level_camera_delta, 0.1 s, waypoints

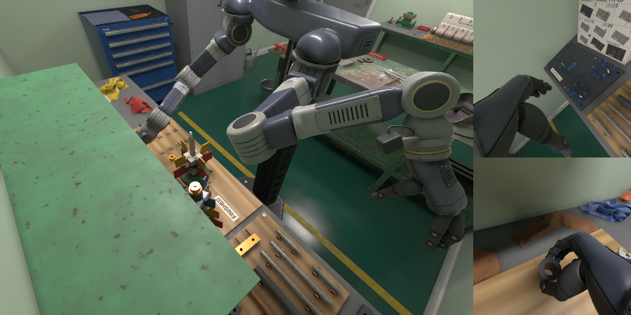R -375 697 559, -5 91 -42, -99 1 13, 33, tips 15 21 124, 24 69 126, 6 69 125, -10 41 58, -21 39 53. L 353 369 199, 0 100 0, -52 0 86, 96, tips 15 12 123, 21 -106 124, 4 -106 125, -13 -107 122, -28 -104 102. Base. Camera 791, 5 74 68, 100 -7 0

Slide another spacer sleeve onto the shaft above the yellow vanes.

R557422503500448500486t501517496i499491498m500491498r500500499l500501499 L500500500500500500500 B500499500
